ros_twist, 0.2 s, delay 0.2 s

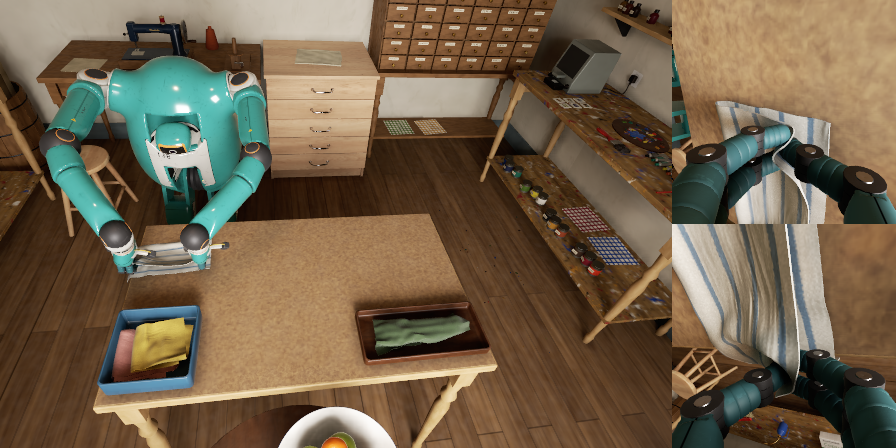R 483 -117 34, -39 -17 -91, 92 -12 -37, 0, tips 0 -4 143, 12 6 145, -12 7 145. L 472 94 34, -48 -10 -87, 87 1 -49, 0, tips 0 5 143, 12 -4 144, -12 -5 145. Base. Camera 1343 342 1000, -71 14 -69, 12 99 7

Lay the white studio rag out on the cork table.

right_twist: {linear: {x: 0.002, y: 0.002, z: -0.010}, angular: {x: 0.11, y: 0.00, z: 0.04}}
right_gripper: {position: 0.000}
right_thumb: {thumb_x: 0.000, thumb_y: 0.000, thumb_z: 0.000}
right_index: {index_x: 0.000, index_y: 0.000, index_z: 0.000}
right_middle: {middle_x: 0.000, middle_y: 0.000, middle_z: 0.000}
left_twist: {linear: {x: 0.005, y: 0.000, z: -0.017}, angular: {x: 0.00, y: 0.00, z: 0.00}}
left_gripper: {position: 0.000}
left_thumb: {thumb_x: 0.000, thumb_y: 0.000, thumb_z: 0.000}
left_index: {index_x: 0.000, index_y: 0.000, index_z: 0.000}
left_middle: {middle_x: 0.000, middle_y: 0.000, middle_z: 0.000}
cmd_vel: {linear: {x: 0.000, y: 0.000}, angular: {z: 0.00}}
